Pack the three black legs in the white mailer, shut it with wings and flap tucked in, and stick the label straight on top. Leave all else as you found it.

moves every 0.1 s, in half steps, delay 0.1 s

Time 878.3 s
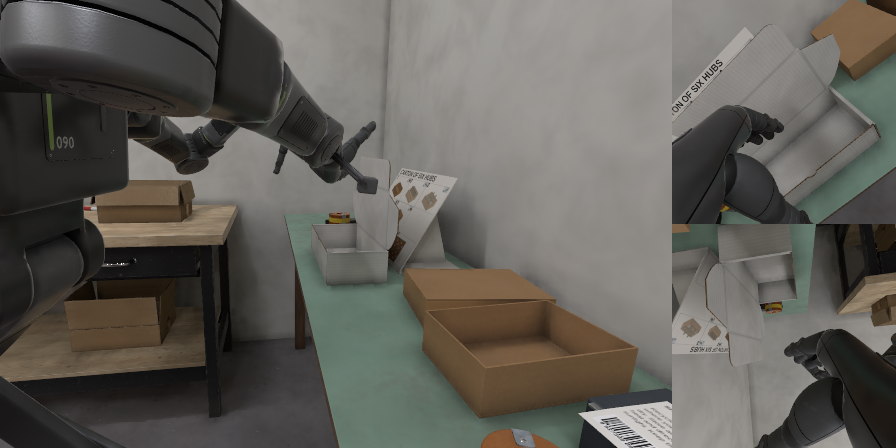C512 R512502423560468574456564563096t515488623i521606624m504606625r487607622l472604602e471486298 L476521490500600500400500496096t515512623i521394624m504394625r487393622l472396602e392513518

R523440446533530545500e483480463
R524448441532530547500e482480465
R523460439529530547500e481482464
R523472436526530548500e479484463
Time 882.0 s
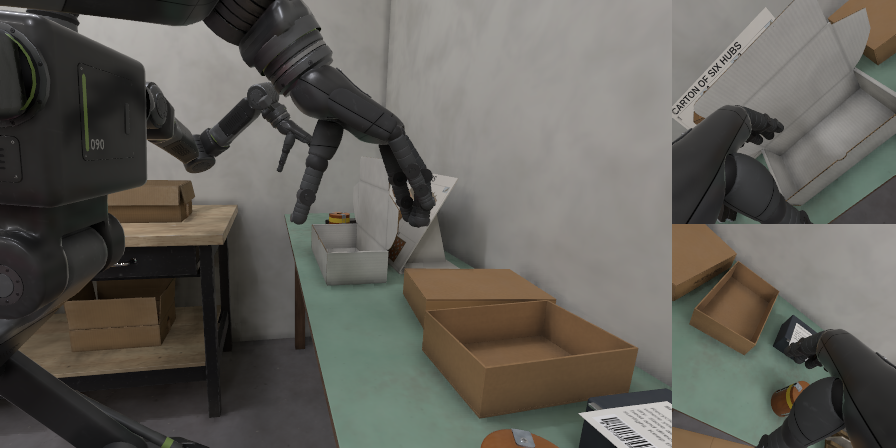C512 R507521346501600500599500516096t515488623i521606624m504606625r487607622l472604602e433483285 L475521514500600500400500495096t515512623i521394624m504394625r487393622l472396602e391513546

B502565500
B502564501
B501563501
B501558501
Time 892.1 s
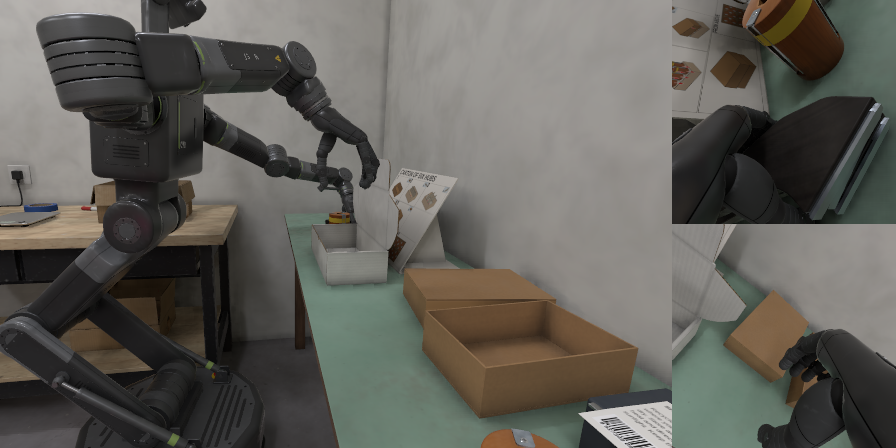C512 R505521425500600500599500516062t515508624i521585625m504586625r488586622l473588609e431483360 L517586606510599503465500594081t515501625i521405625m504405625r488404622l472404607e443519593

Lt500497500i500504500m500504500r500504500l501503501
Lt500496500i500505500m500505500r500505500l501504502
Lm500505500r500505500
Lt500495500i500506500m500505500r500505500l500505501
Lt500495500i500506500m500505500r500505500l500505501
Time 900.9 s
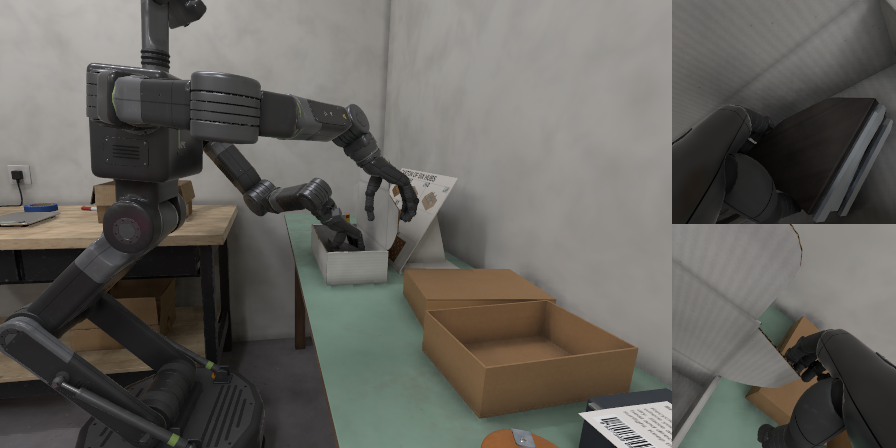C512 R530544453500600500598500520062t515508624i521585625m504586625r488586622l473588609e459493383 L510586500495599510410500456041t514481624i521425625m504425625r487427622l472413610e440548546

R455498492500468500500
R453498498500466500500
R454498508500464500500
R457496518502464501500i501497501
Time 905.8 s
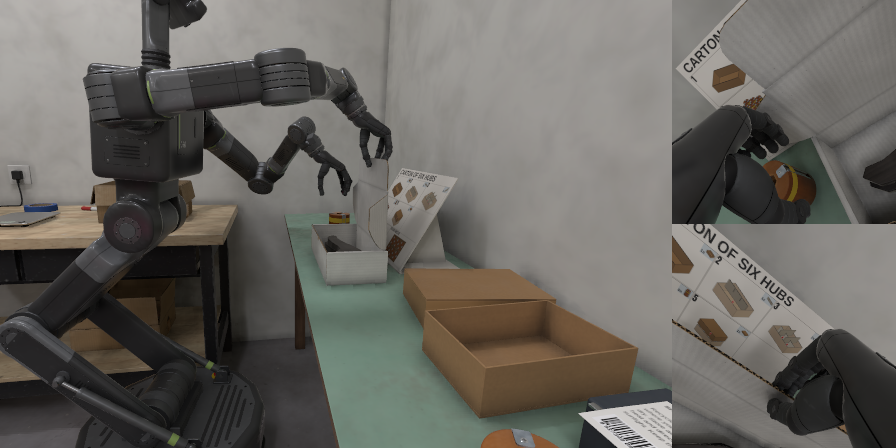C512 R527515506500600500598500519002t515535625i521551626m504553626r488554622l472566610e475474427 L500539551500600500402500481061t515491624i521415625m504415625r487415622l473413609e431533594

Rt501516494i499490496m500497497r500494500l500489500 L560450551
Rt503530486i498482492m500493496l500486500 L550478537
Rt505539478i498477488m501490494r501493497 L530520520501500498500
Rm501491495r502492496l501494499 L511554502
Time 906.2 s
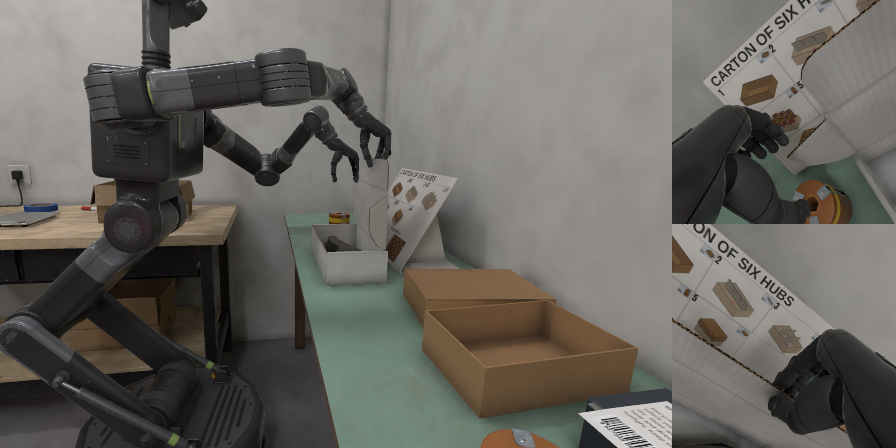C512 R527515506500600500598500519000t515538624i522550625m504551624r487550623l472553610e475474427 L511532561499600500402499482061t515491624i521415625m504415625r487415622l473413609e435528595

R497500498i497477488m501491495 L490568493
R497504498t505538479l501497499 L478554490e465522510
Rl501498499 L465532492501508498500
L458510492500514500500
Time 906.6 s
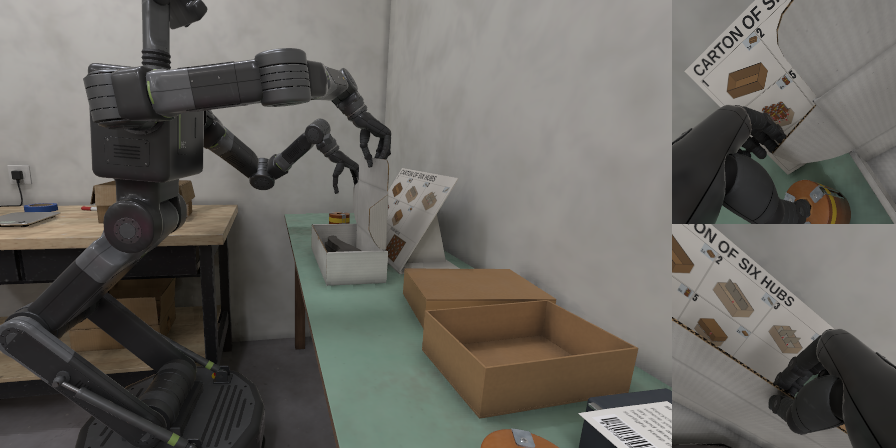C512 R527515506501600500598499519000t516538624i521550625m505550624r488550622l472550610e475474427 L509544560500600500402500482061t515491624i521415625m504415625r487415622l473413609e428533597

R498504499500502500500 L455500488500518500500
L457498482500518500500i500502500
L460498474500520500500
L464498467499520502500i501505500
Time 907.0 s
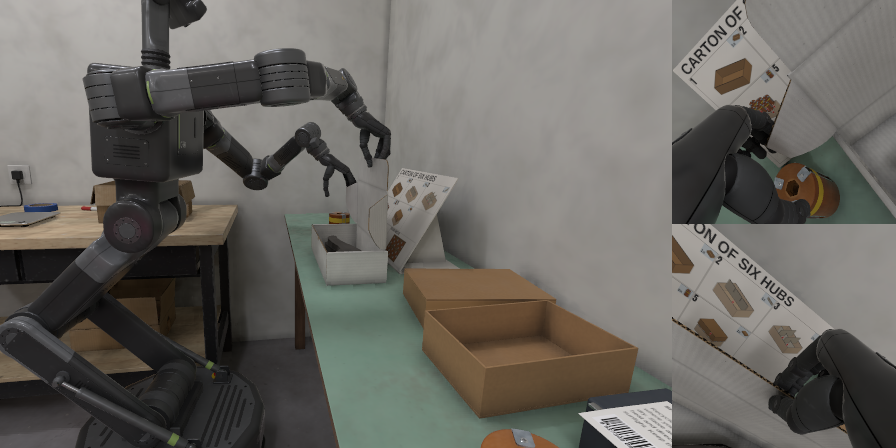C512 R527515506501600500598499519000t516538624i521549625m505550624r488550622l472550609e475474427 L501544558501600500400501494062t515491624i520412625m504415625r487415622l473413609e422533600

L471498460499520502500
L480498458500520500500i501505501
L487498454500522500500i501505501
L493498455500520500500
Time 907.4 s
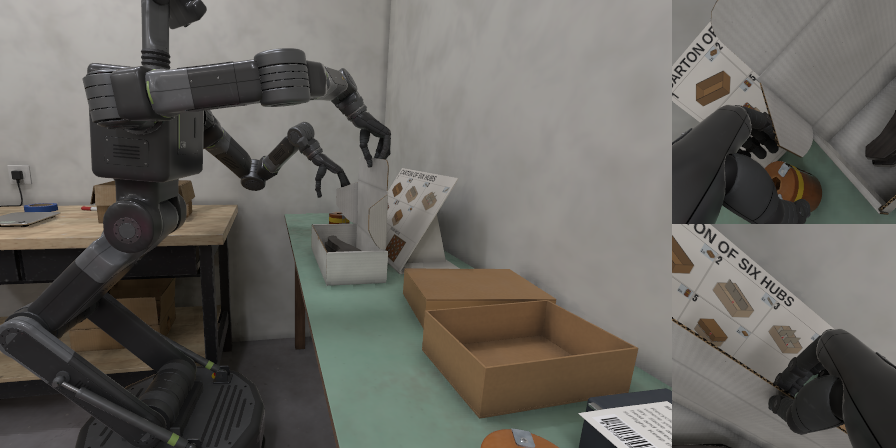C512 R527515506501600500598499519000t516538624i521549625m505550624r488550622l472550609e475474427 L496545551500600500400500508061t515491624i521416625m504415625r487415622l473413609e422534600

L499496468500514500500
L500496488
L504490519500498500500i501499500
R498504499 L509482544500492500500
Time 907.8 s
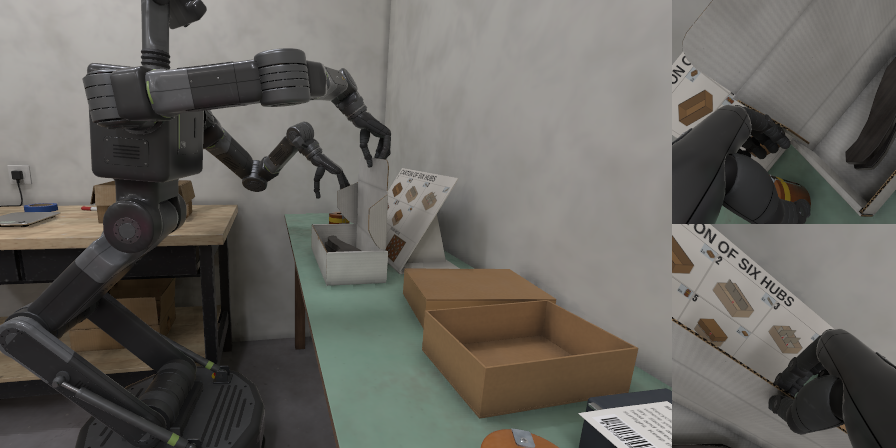C512 R527515506501600500598499519000t516538624i521549625m505550624r488550622l472550609e475474427 L496544546500600500401500516059t515491624i521419626m504415625r487415622l473413609e423534599

L515476558500490500500i500497499
L518478552498490499500
Rm500492496r501492495 L522480543492494495500i499497499
L528486535485496490500
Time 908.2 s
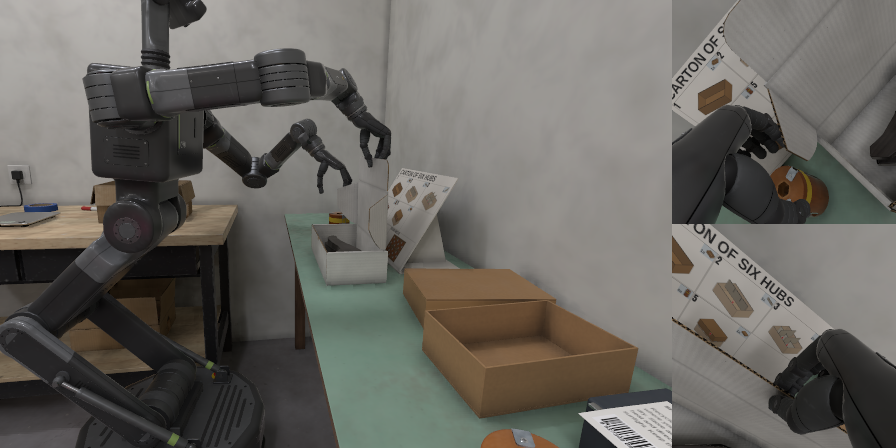C512 R527515506501600500598499519000t516538624i521549625m505550624r488550622l472550609e475474427 L499541557500600498400500509060t515491624i521417625m504415625r487415622l473413609e421531603

L531490525477500485500i500499500
L534492517473502483500
L538494515470502480500
L542494513470502480500
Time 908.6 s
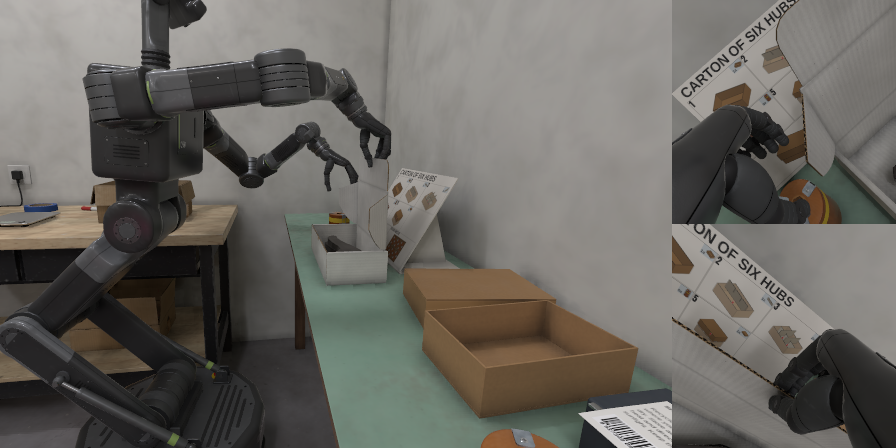C512 R527515506501600500598499519000t515538624i521549625m505550624r488550622l472550609e475474427 L507539561510598482401512509061t515491624i521415625m504415625r487415622l473413609e416533604

L540496512470502480500
L538496511471502481500
L524498506483502486500
L509496501493500493500
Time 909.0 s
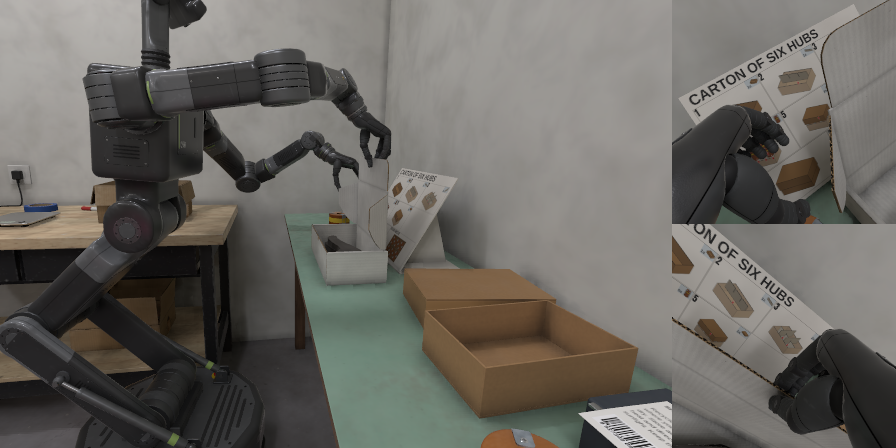C512 R527515506501600500598499519000t515538624i521549625m505550624r488550622l472550609e475474427 L515538563522590462404526506061t515491624i521415625m504415625r487415622l473413609e414537601

hold
hold
hold
L498498499
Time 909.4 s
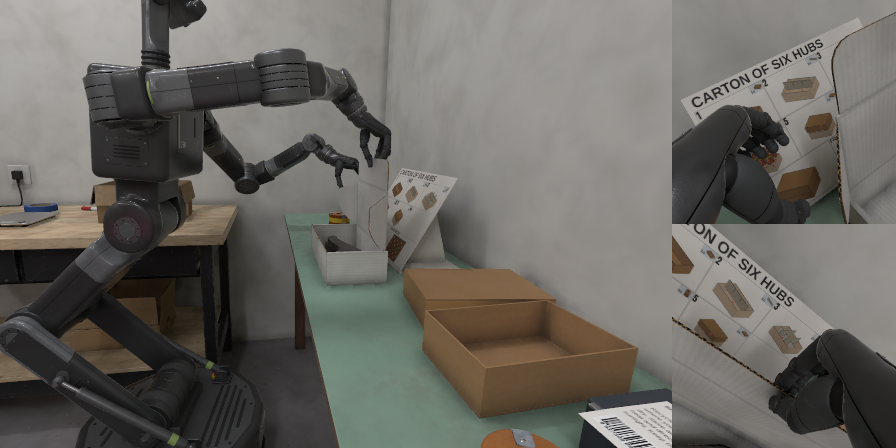C512 R527515506501600500598499519000t515538624i521549625m505550624r488550622l472550609e475474427 L516538563523589461404528506061t515491624i521415625m504415625r487415622l473413609e414537601

R495504497501502496500
R483506494504502476500
R468508491507502457500
R459512490510500444500
R462518489511500443500
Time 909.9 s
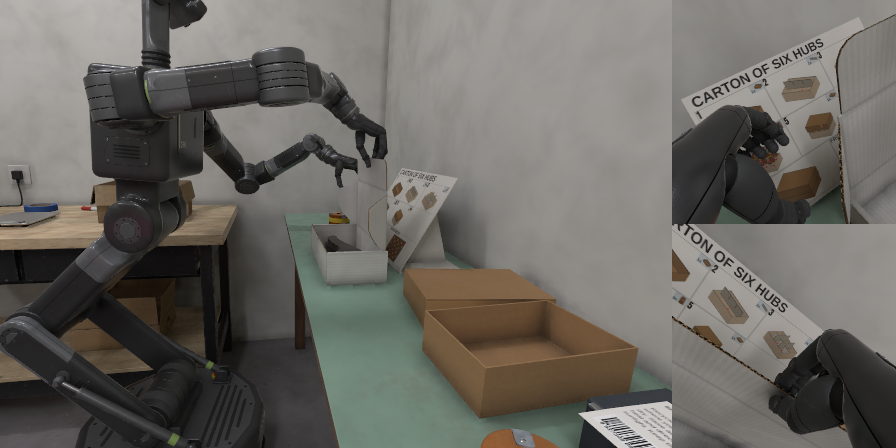C512 R524515505520598503596479519000t515538624i521549625m504550624r488550622l472551610e474476419 L516538563523589461404528506061t515491624i521415625m504415625r487415622l473413609e414537601

R463524490512502441500
R468528491511502443500e501540491
R469534492512502446500t505538478m500491495r501494497e502544501
R474540493510502447500e502552511
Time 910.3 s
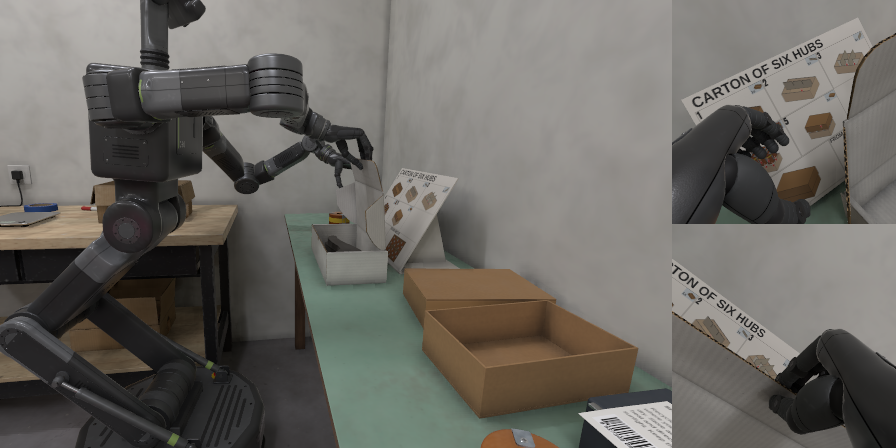C512 R518516504558581511579441517000t515539624i521550625m504550624r487550622l471553610e474482416 L515538563523589461404528506061t515491624i521415625m504415625r487415622l473413609e414537601

R477544492512504448500e504560517
R481548492511504450500e503564525
R485548493511502450500e500564529
R487546494512502448500e495576526
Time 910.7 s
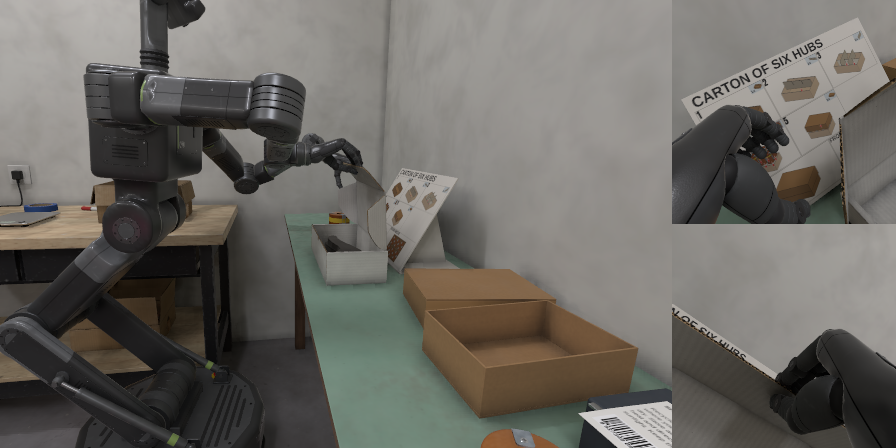C512 R514521504583554516553416511000t515539623i521550626m502551624r487551622l471552610e474493420 L515538563523589461404528506061t515491624i521415625m504415625r487415622l473413609e414537601

R489546495512502448500e487596520
R490546493512502448500e479606515
R493544496512500448500e470606514
R496544495511500450500e466598516
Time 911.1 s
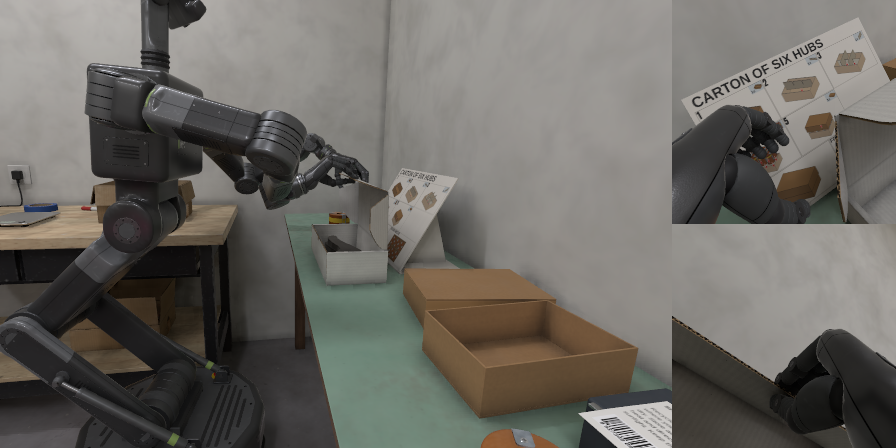C512 R512527503596519518519402504000t515539623i521550626m502551624r487551622l472551610e471511423 L516538563523589461404528506061t515491624i521415625m504415625r487415622l473413609e414537601

R499544497511500450500e461594523
R502542497510500452500e462586530
R502528497506500468500e473554523
hold
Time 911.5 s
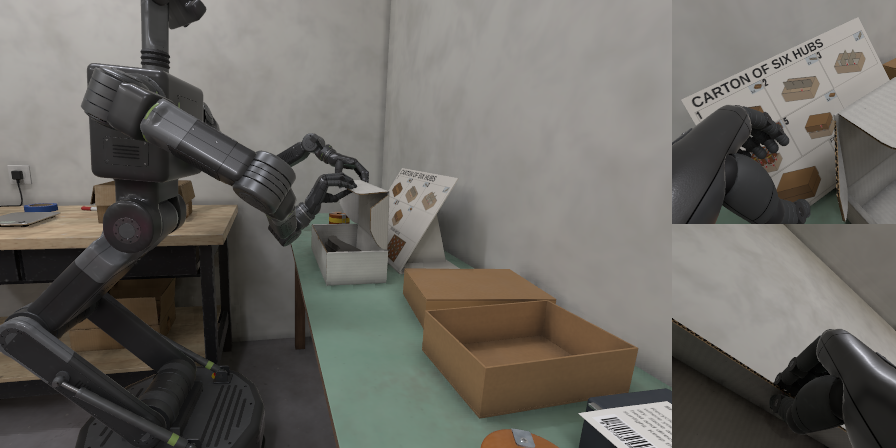C512 R512533503597485519485401498000t515539623i521550626m502551624r487551622l472550609e464526427 L516538563523589461404528506061t515491624i521415625m504415625r487415622l473413609e414537601

hold
R499502497502500501500
hold
Rr501494497l500499500
hold
Rt502521492i499488495m501495498r501497499
R499502497t501500500i500499500m500499500r501500500l501500500e492512497
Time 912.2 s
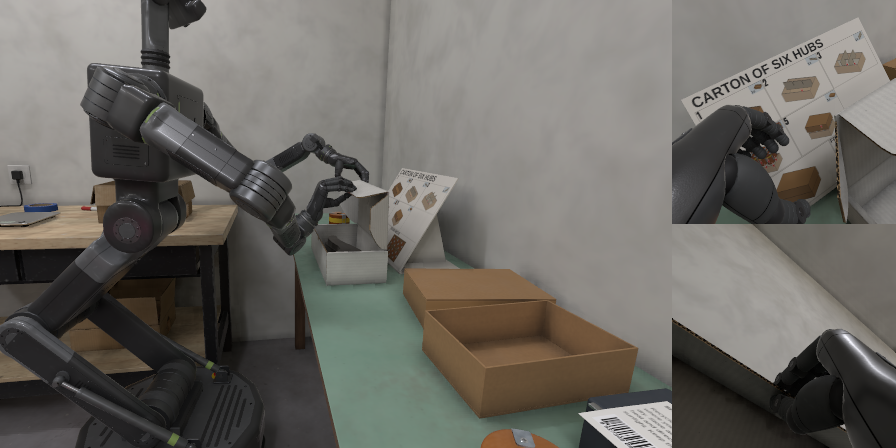C512 R512534503597482519482402497000t515539623i521550626m502551624r487551622l471550610e464527427 L516538563523589461404528506061t515491624i521415625m504415625r487415622l473413609e414537601

R498504496t500499500i500501500m500501500r500501500l500501500e490516493
R496504495t500499500i500501500m500502500r500502500l500502500e490516493
R483506494t500499499i500505501m500502499r500502499l500502499e484522487
R460508488t500498499i500504500m500502499r500503500l500503500
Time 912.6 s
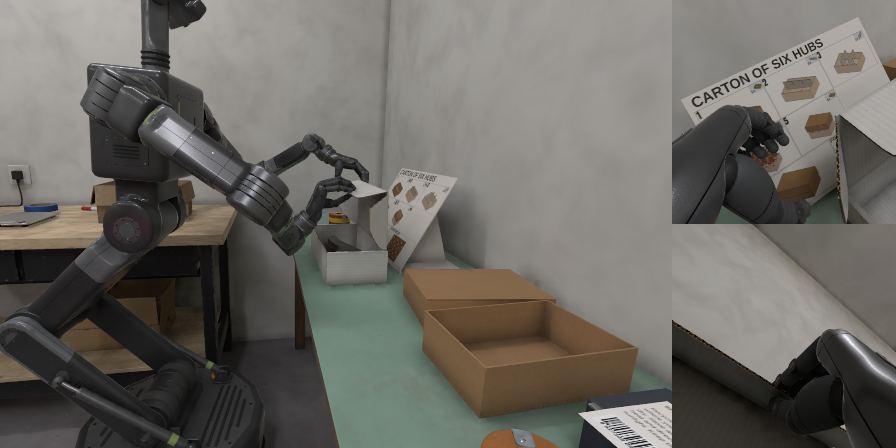C512 R510534503597483519483402497002t515536624i521552626m502553625r487553622l472552610e462530426 L516538563523589461404528506061t515491624i521415625m504415625r487415622l473413609e414537601

R445506474500498507500t500492500i500513499m500510500r500508500l500510500
R450494453496494517500t500487501i500519497m500514500r499513500l500518500
R469482427493486533500t500483501i500525495m502518499r500517499l500518500
R486468400490480548500t500482501i500529495m503525498r500521499l501520500e493428350
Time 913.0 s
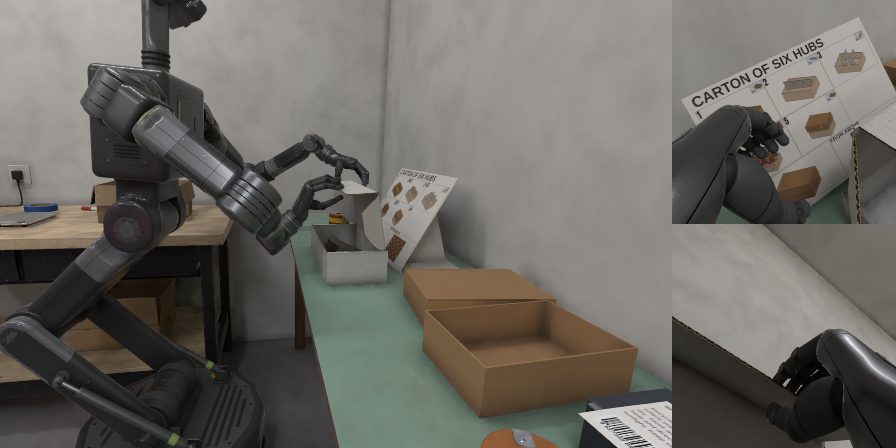C512 R501534495597495523495400499030t515525624i521570624m502568625r487567622l472568610e460529412 L516538564523589461404528506061t515491624i521415625m504415625r487415622l473413609e414537601

R496458385487476556500t500488500i500513500m503523497r501515498l500515500e479398331
R499454385486476558500t500494500i500502502m501509500r501509500l501509499e455378330
R505456389487476561500i500494503m500497502r500502500e428368339
R517466394488476562500m499493503e404368359
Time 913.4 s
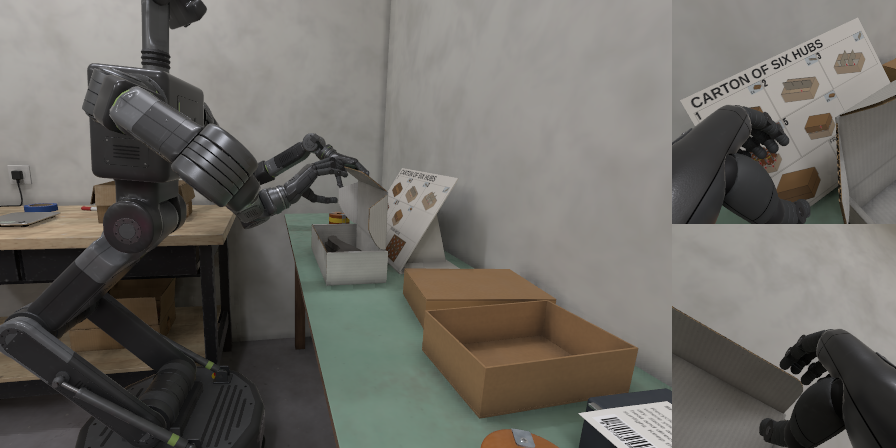C512 R502528473586536537534407511056t515513624i521583625m505585624r488582621l473582609e452506378 L516538563523589461404528506061t515491624i521415625m504415625r487415622l473413609e414537601

R534478396489476564500r500499500e388376379
R553492401490476567500
R563502414491478566500m500499500
R565508433493480562500
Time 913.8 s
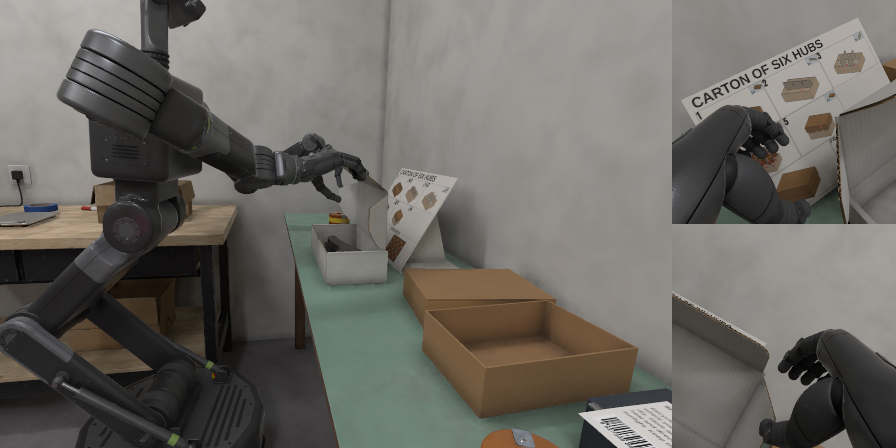C512 R510527454554572544569432526053t515513624i521581625m504581626r488581621l473583609e432485360 L515538563523589461404528506061t515491624i521415625m504415625r487415622l473413609e414537601

R565512452493480555500
R577516474495484544500
R589526496496490536500
R596540517495492533500
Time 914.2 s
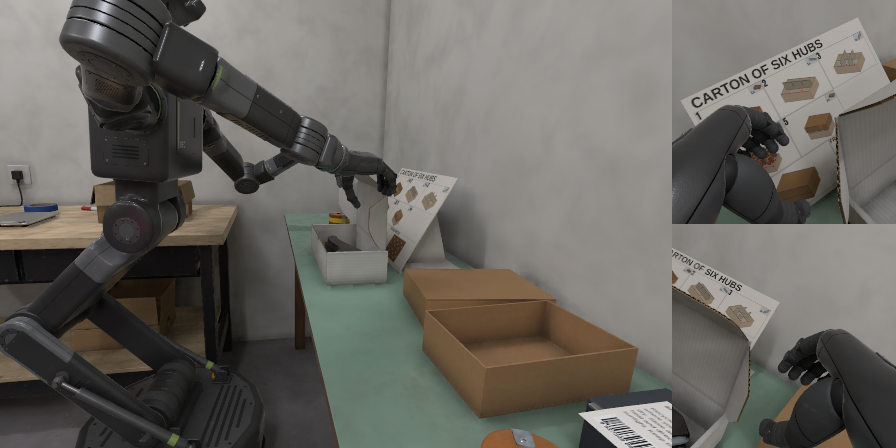C512 R524532447522586546583459536053t515513624i521581625m504580625r488581621l473583609e441469368 L516538563523589461404528506061t515491624i521415625m504415625r487415622l473413609e414537601

R595542531495492530500
R564526527497496519500
hold
R498500499
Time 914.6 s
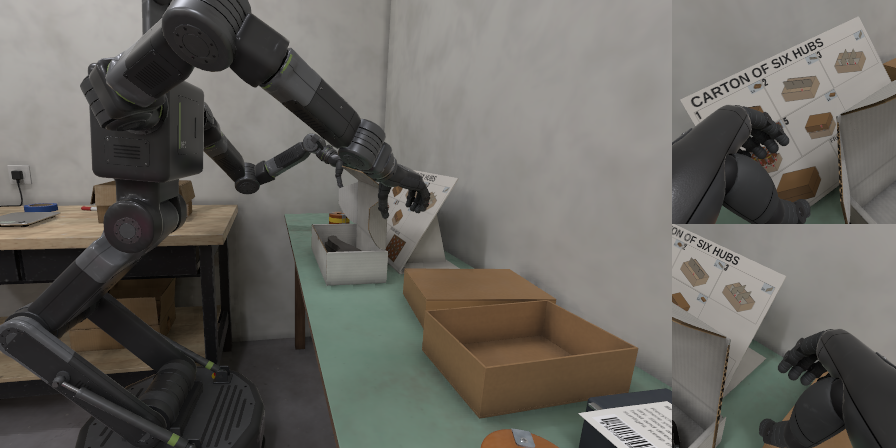C512 R537538452507589545587473541053t515513624i521581625m504580625r488581621l473583609e456464384 L516538563523589461404528506061t515491624i521415625m504415625r487415622l473413609e414537601

hold
R498498499500500500500
R500500500
hold
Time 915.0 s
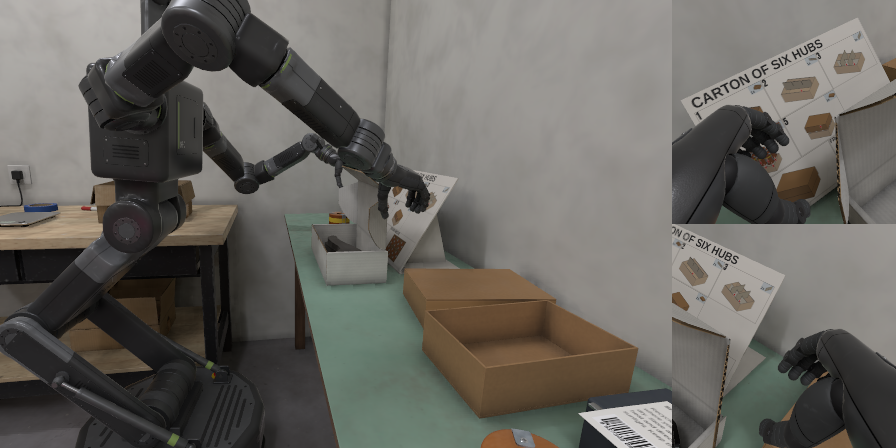C512 R537538452507589545587472540053t515513624i521581625m504580625r488581621l473583609e456464384 L516538563523589461404528506061t515491624i521415625m504415625r487415622l473413609e414537601

R496498509 L500498488t500496500i500504500m500505500r500504500l500504500
R491498532 L502496468t500491500i500505501m500502500
R486498551 L504496450t500498500i500502500r500501500l500501500
R482498553 L502498449t500495500i500503500m500502500r500501500l500501500
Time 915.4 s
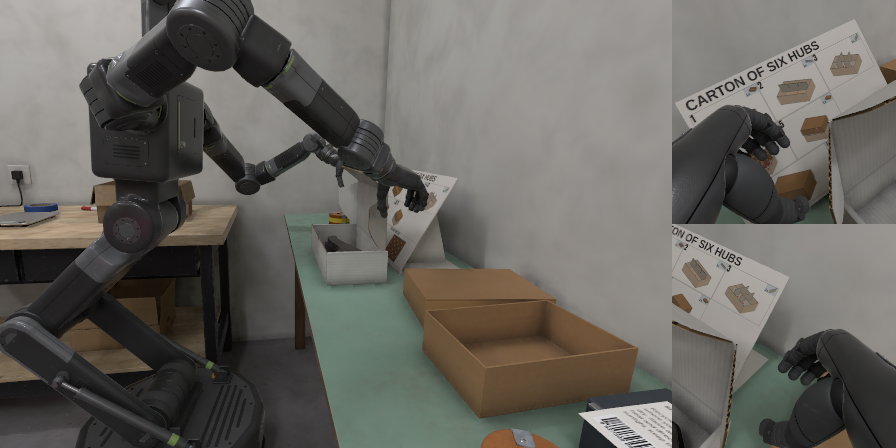C512 R536538457507589545587472540053t515513624i521581625m504580625r488581621l473583609e457464386 L516538558523589461404528506052t515485624i521419626m504418625r487418622l473417609e416538599

R481496547 L500498452t500501500i500501500m500502500r500501500
R481496545 L497498457l500501500
R478498541 L495498456
R478498541 L495498456t501501500
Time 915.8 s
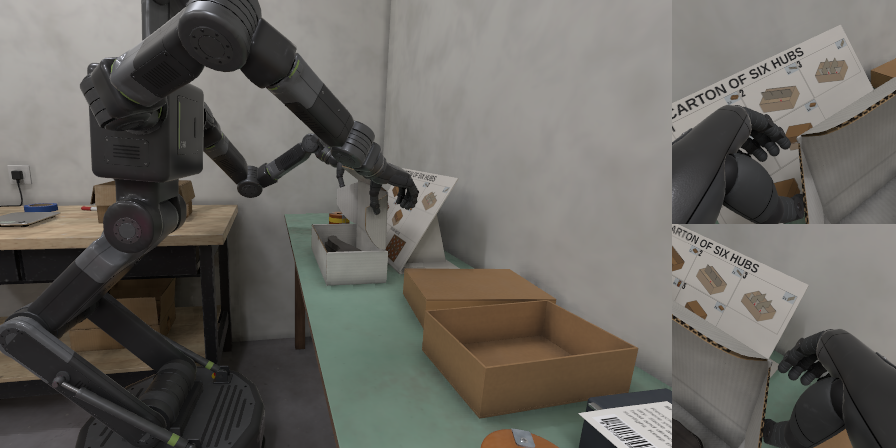C512 R532538467507589545587473540053t514513624i521581625m504580625r488581621l473583609e459463388 L517538549523589461404528506052t514487624i521420626m504419625r487419622l473417609e419540595

R475498531 L489498462
R467500514 L473498475
R456502498501500496500t502501500 L459502485501498496500
R452506493502500487500t503501500e477540451 L453506491502498487500t503500500
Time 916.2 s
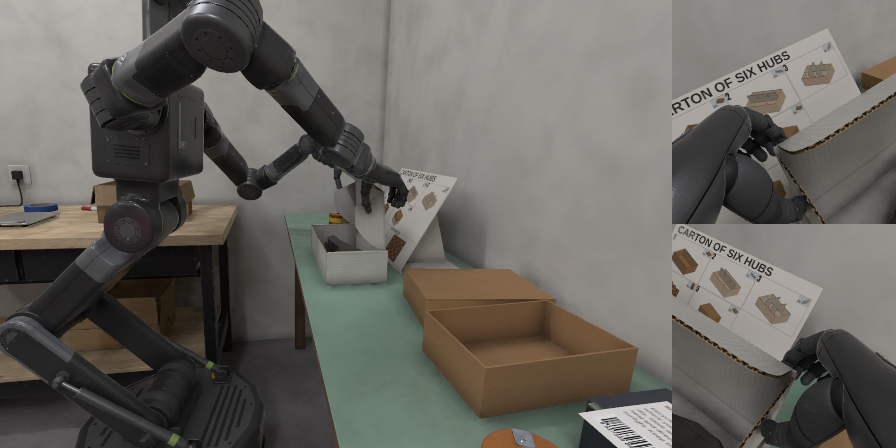C512 R526538470508589545587472540052t513513624i521581625m504580625r488581621l473583609e458464386 L512538544524589462404529506052t513487624i521420626m504419625r487419622l473417609e417542594

R451514492504500479500e469570442 L454514489504500479500
R455520492506500476500t503500500 L456520491506500476500t504500500
R459524493506500476500t503499500 L459524490505500474500
R461530491505500474500t503499500i500498500 L461528491505500474500
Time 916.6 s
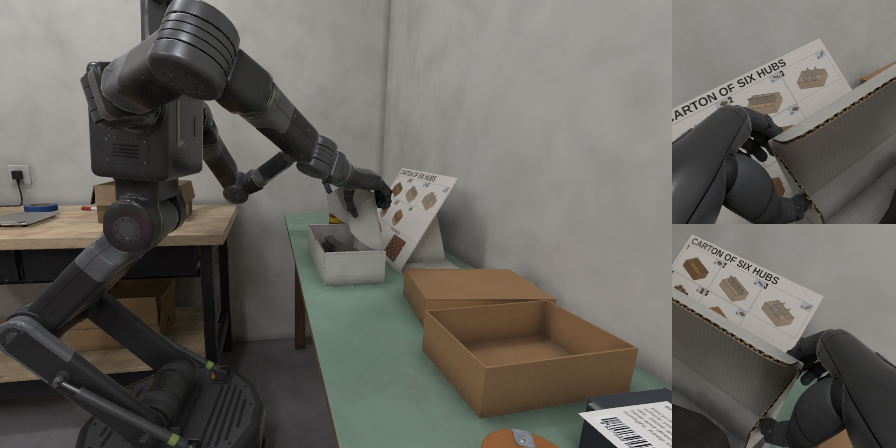C512 R518542469522585547581457539052t515514624i521582625m504580625r488581621l473583609e451480375 L504542542538585465410543507051t515486624i521420626m504419625r487419622l473417609e402547594

R462532492506500473500 L462530492505500474500t503501501
R464536493506500473500 L464532493505500474500
R466538494505500474500t502499501i500496500 L466534494505500474500
R468538494504500479500 L468536494505500477500
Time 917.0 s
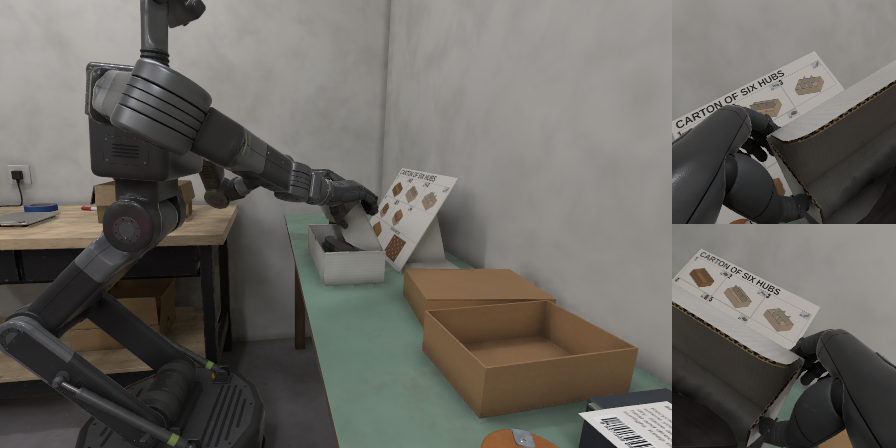C512 R512548467538578550572441537053t516514624i521582625m504580625r488581621l473583609e443498369 L498548541553578467419558509052t516486625i521419626m504419625r487419622l473417609e387551591

R468540494504498483500i500495500 L470538495504500483500t501501500
R472540496t501499500 L474538495
R476536496i500495500e489522498 L481532497499500497500i499501500
L489516498
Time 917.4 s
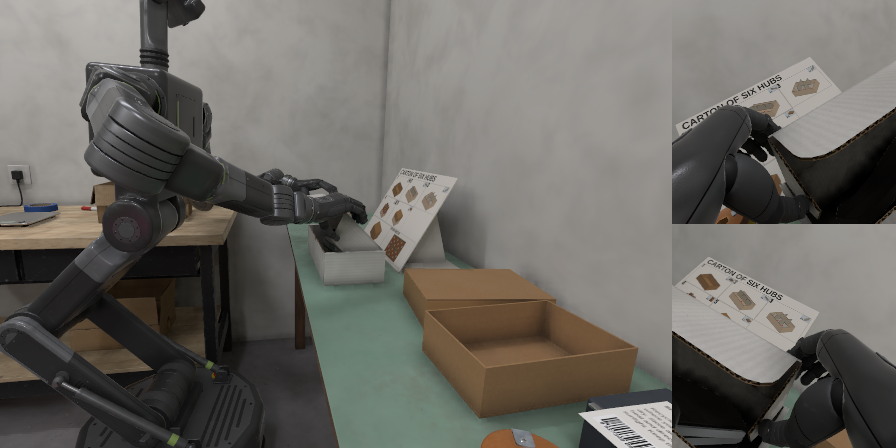C512 R507554466544574551566435537054t516512625i521582625m504581625r488581621l473583609e437507367 L492555540559574468424565510054t516488625i521419626m504419625r487419622l473417609e376553588

Ri500497500r500499500l500499500
Rt500506500i500497500m500498500r500494500l500495500 Li500502500
R499506502t500510499i500495500m500497500 Lt501499499i500502499
Rt500511499 Li500502499
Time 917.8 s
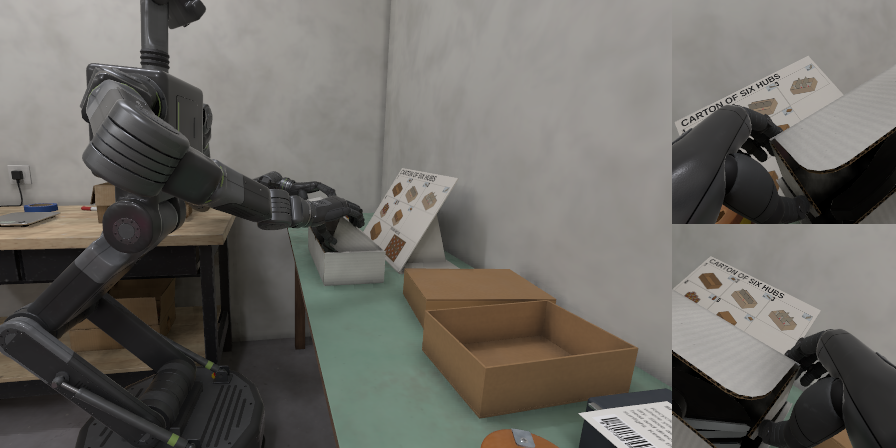C512 R506555466544574552567435536051t515515625i521582625m504580626r488577621l473579609e437507367 L492555540559574468424565510054t516488625i521419625m504419625r487419622l473417609e376553588

Rt501507499m500497499r500498500l500498500 Lt500499499
Rt501502500i500496500 L502500501t501498500i500502500
Rt501499500i500497500m500498500 Lt501498500
Rt501498500m500499500 L502500501
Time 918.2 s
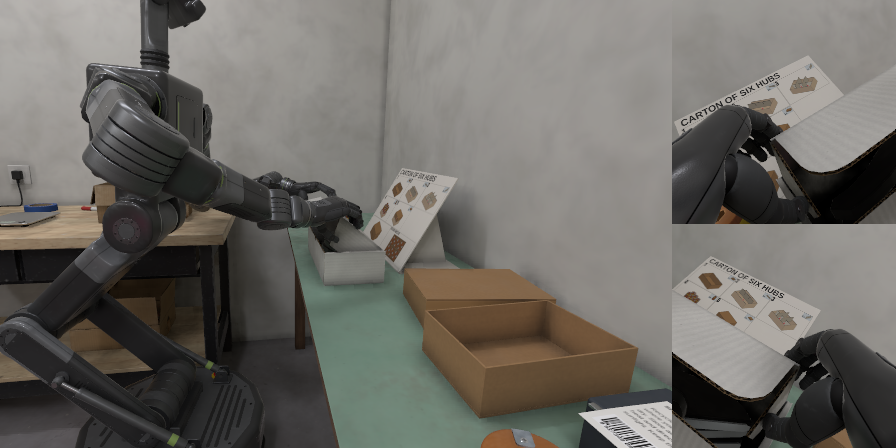C512 R506555466544574552567435536047t514519624i521581625m504579625r488575621l473577609e437507367 L492555540559574468424565510053t515488624i521420625m504419625r487419622l473417609e376553588

Rt501498500i500498500 Lt501497500
Rt501498500
Rt501498500 L500500500
R501504498t501498500i500499500 L499498504t501499501i501499501m500498500r500498500l500498500
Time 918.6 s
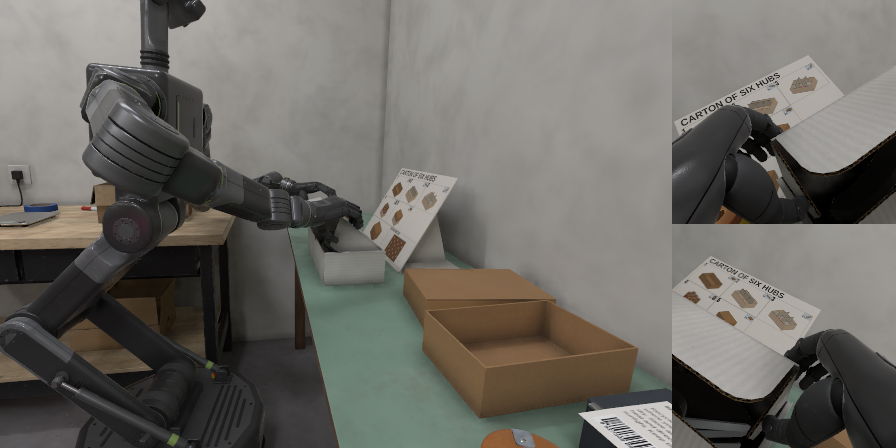C512 R506555466544574552567435536049t514517624i521581625m504579625r488575621l473577609e438507367 L492556540559574468424565510053t515488624i521420625m504419625r487419622l473417609e376553588

R506492476t501497500i499500500m500501500r500502500l500502501 L496488528
R511478450499502502500t501494501i500502500m500504500r500507500l500507501 L493474555t501500501
R511458450495506508500t501493501i500503500m500506500r500510500l500509500 L506468561505508508500i500499500
R507444467489512514500t500494500i500502500r500509500l500506500 L523470549511518517500t500501500
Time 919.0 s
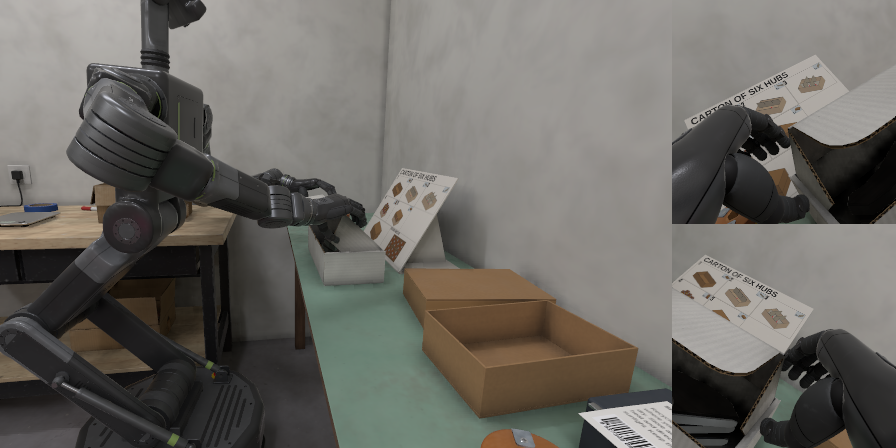C512 R507551459543575550569437536057t515511625i521583625m504583625r488581622l473583610e433502363 L491552548557575468423563511054t516487625i522419626m504418625r487417622l473415609e376545598

R507432485482516520500i500502500l500504500 L541472543515524521500t499501499e588376614
R503436499480518523500l500503500 L546480535515526524500e591386583
R499434509478518526500e540394523 L551482531517526525500e591416547
R497434512478520526500e542390534 L553480525518528528500e592460512
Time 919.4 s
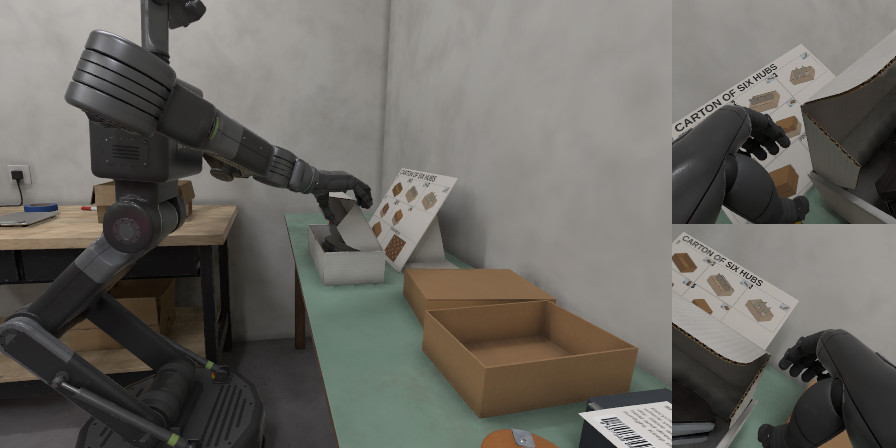C512 R508538457536586535581452534062t515508624i521585625m504585625r488586621l473588609e439483364 L500548556538587469418548532055t515488624i521418626m504418625r487417622l473415609e394524616

R495430526476522530500 L562480521521534533500e615504474
R492428545472524532500 L573478512525544538500e649526440
R485442571474520529500 L574486486527550532500e659518424
R481462592481514521500 L567500455526552519500
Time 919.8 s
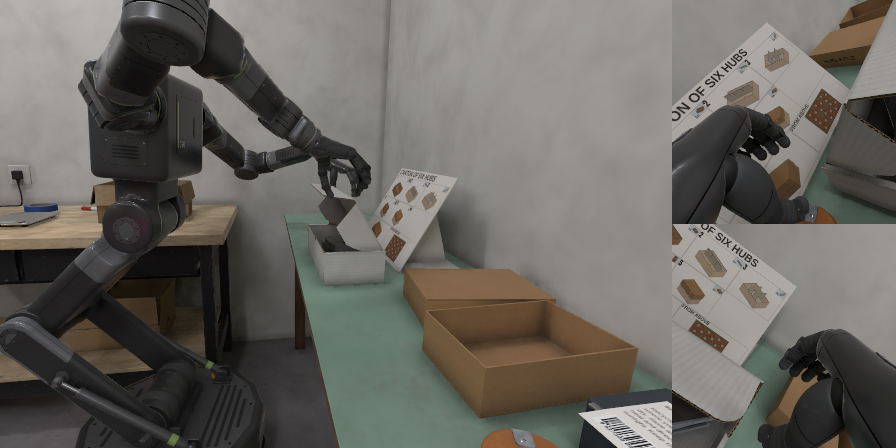C512 R506525465522597515593475527062t515508624i521585625m504586625r488586621l473589609e450459379 L513545558509597477423521560056t515488624i521418626m504418625r487417622l473415609e421526607

R476480606487510516500 L556514424526550507500
R475484612490510512500e559452629 L549522403524550499500
R472488616490510512500e550460635 L541528389524550496500
R473486611491508511500e536470631 L539530389523550498500
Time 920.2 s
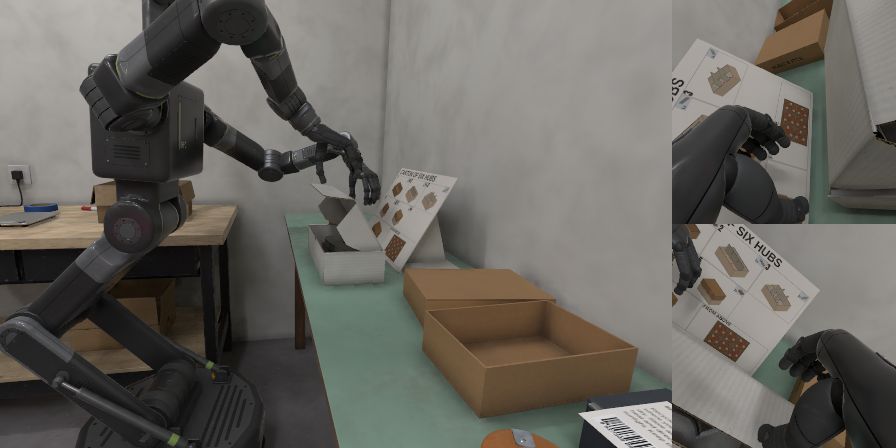C512 R501522486512599505597487522062t515508624i521585625m504586625r488586621l473589609e462449404 L523550541500600493449506586056t515488624i521418626m504418625r487417622l473415609e443523590

R479492580495504508500e522486591 L534528386516538498500
R490494534498502503500 L526526386508524498500
L519524383504514498500
L516522384501512498500
